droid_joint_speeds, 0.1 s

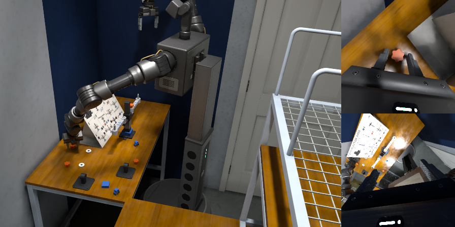R joints 160 15 -106 112 -61 63 -141, 330 -80 1481, 0 0 -100, -40 -92 0, 110. L joints 64 50 -121 70 -13 6 -103, 539 433 827, 33 -27 -90, -63 -78 0, 47. Torso joints 914. Base. Camera -619 1626 2013, 35 -79 -50, -89 -44 7

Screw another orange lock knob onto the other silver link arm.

[-0.01, -0.01, -0.01, -0.01, 0.00, 0.00, -0.02, 0.00, 0.01, -0.03, 0.00, -0.08, -0.05, 0.11, 0.03, 0.93, 0.000, 0.000, 0.000, 0.00]
